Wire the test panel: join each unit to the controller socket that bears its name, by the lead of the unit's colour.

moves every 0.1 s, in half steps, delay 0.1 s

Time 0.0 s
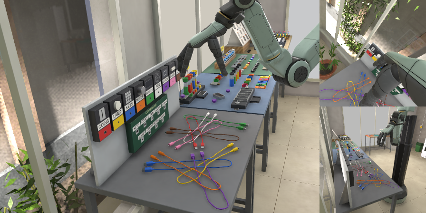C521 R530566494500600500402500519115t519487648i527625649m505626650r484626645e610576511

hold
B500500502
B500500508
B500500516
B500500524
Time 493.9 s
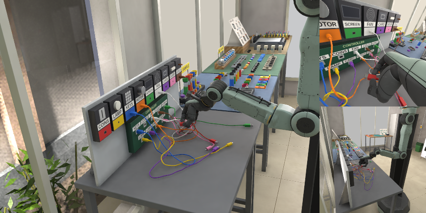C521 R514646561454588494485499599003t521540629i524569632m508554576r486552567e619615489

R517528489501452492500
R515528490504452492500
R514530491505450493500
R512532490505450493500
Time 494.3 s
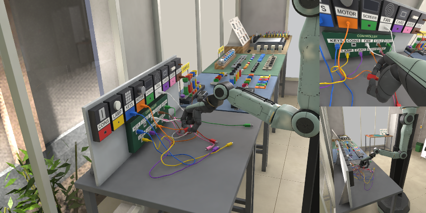C521 R519653558466592479446500584003t522540629i525569632m508554576r486552567e619615488

R512534490505450493500
R510546490502448496500
R507562489498448501500
R504562492495458504500t503514494i502487493
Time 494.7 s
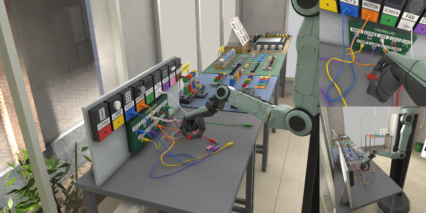C521 R521662555477593470421500561003t522540629i525569632m508554576r486552567e617615491

R499552496495474504500
R500536497497488503500
R502520499498496501500
R502508499
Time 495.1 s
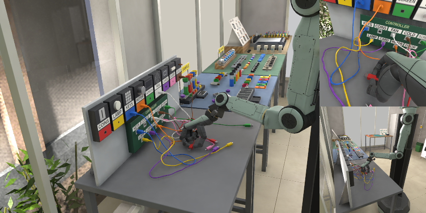C521 R521672554481591464411499546003t522540629i524569632m508554576r486552567e613615496

R500502500
hold
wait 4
Rt501509496i501492496
Rt500501499i500498499
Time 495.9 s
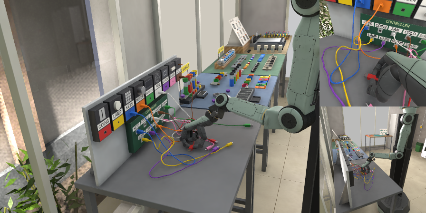C521 R522673554481591464411499546003t522540629i524569632m508554576r486552567e613615496

Rt500499500i500501500
hold
Rt500499500i500501500
hold
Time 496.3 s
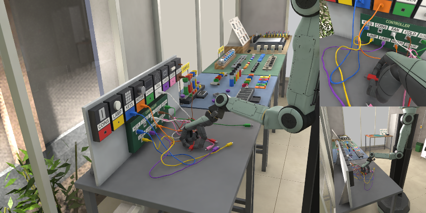C521 R522673554481591464411499546005t522538630i524571633m508554576r486552567e613615496

Rt501496499i500504499
Rt501493500i499510498m500499505r500498505
Rt501491500i499510498m500499507r500499506
Rt500496500i499506499m500500507r500499506
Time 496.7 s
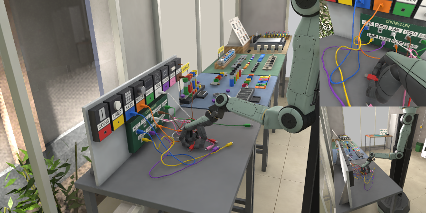C521 R522673554481591464411500546014t523532629i523578631m508553579r487551570e613615496

Rt500500499m500500507r500499506
Rt500502499m500499506r500498505
Rm500499505r500498504
hold
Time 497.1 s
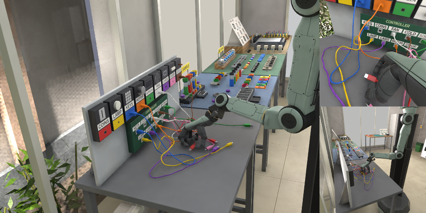C521 R522673554481591464411500546018t523531629i523582630m508553587r487549577e613615496

Ri500499500
Rr500500501
R500498500
R500492500502500499500
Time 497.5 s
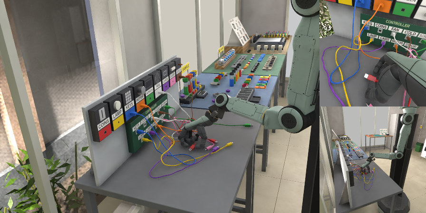C521 R522673554481591464411500546016t523531628i523581630m508552589r487548579e612615496

R500484500
R500474500503500497500
R503458503507502496500
R506438511511506494500
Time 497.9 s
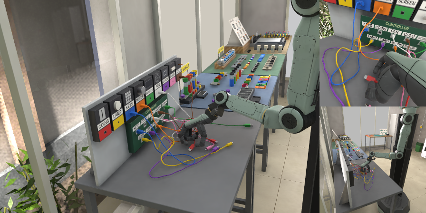C521 R522669554482592465411500546016t523531628i523581630m508552590r487548580e613615496

R509424521512508493500
R514418535514510491500
R518426553514510491500
R521442573514512491500
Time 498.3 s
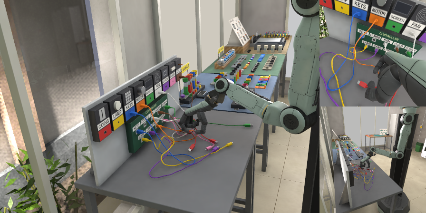C521 R524651561485596477415499553016t523531628i523581630m508552590r487548580e612615497

R526456588511514491500
R526464595509514492500
R526472598509512492500
R524484602511512491500
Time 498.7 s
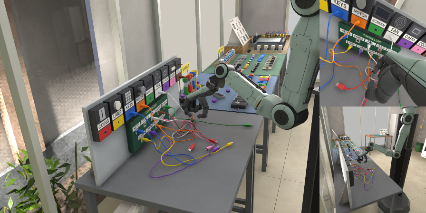C521 R530642581489598486421499561016t523531628i523581630m508552590r487548580e607613507

R521494602511512491500
R519506601511512491500
R514514599512510490500
R511522592511508491500
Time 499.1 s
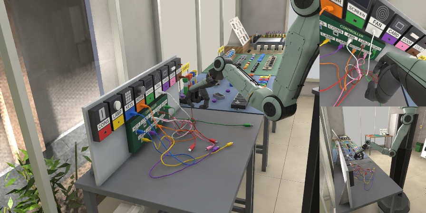C521 R535642604495600494426500568016t523531628i523581630m508552590r487548580e602610520

R510528578509508492500
R505534550506506495500
R500536528506502498500
R497528513
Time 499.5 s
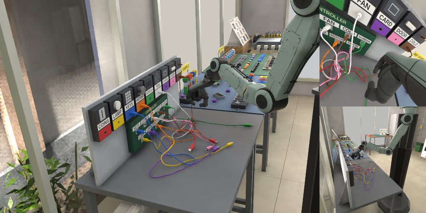C521 R537647619499600498430501571016t523531628i523581630m508552590r487548580e599607526

R498518504
hold
hold
hold
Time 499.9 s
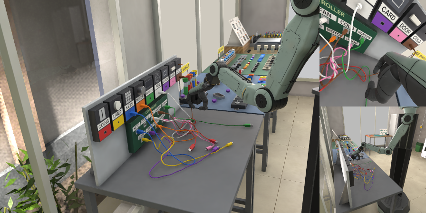C521 R537652621500600500430500571016t523531628i523581630m508552590r487548580e599607526

R497504497500504500500
R493508498500510500500
R490514498500516500500
R485520497500522500500
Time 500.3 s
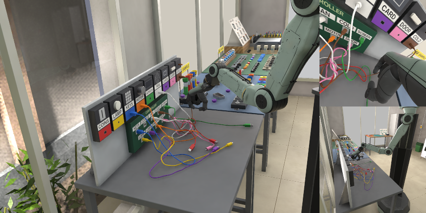C521 R536653620499600500433500575016t523531628i523581630m508552590r487548580e599607525

R483522496500524500500
R483520496502524499500
R488516495502518499500
R492510496500510500500
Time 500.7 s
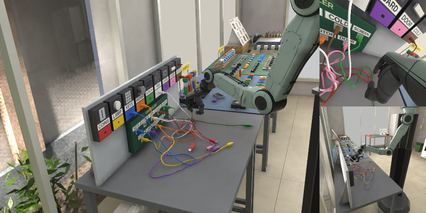C521 R533657620500600500446500584016t523531628i523581630m508552590r487548580e597608523

R497506500500506500500
hold
hold
hold
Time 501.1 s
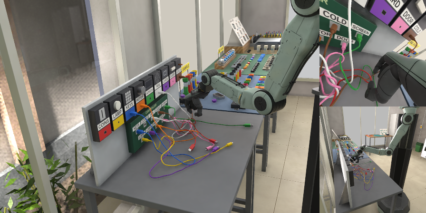C521 R532659619500600500451500587016t523531628i523581630m508552590r487548580e596608523

R494500499500496500500t499503500i500497500
R487504500500492500500t500504500i501496500
R478508502500488500500t500504500
R471510503500486500500t500502500i500498499m500500499r500500499
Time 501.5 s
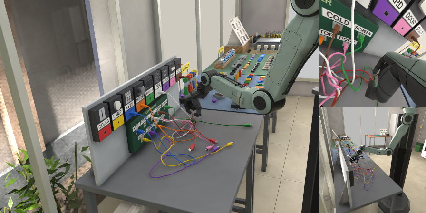C521 R529660620500600500446500584011t522535628i524577630m508552590r487548580e595607524

R471512503500486500500t500498500i500499500m500500501r500501500
R474514503500486500500t500499500m500500501r500501500
R481518502500490500500t500503499i500496499m500500499r500500499
R490522500t500500501i499500500m500500499r500499500
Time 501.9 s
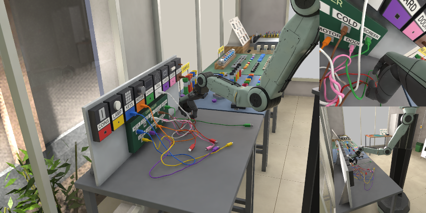C521 R524662620501600500439500579011t522534628i524576630m508552590r487549580e593605527

R496524498t500501500i500499500
R499524498i500502501m500500501r500500501
R500518500t500501500
R500512500
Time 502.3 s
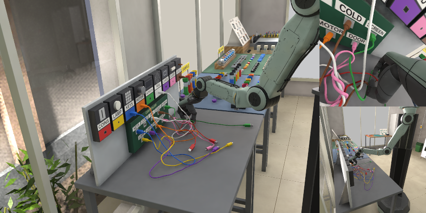C521 R523668620501600500438501579009t522536628i524576631m508552589r487548580e592605528

hold
hold
hold
R500502503
R499504506500502500500
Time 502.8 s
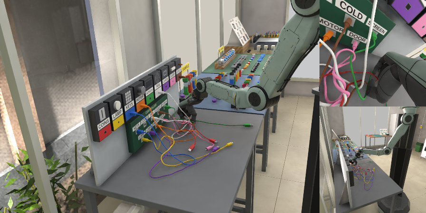C521 R523669620501600500438500579009t522536628i524577631m508552590r487548580e592604528

R498508507500504500500
R498512507500504500500
R499512506
R501510502501502502500
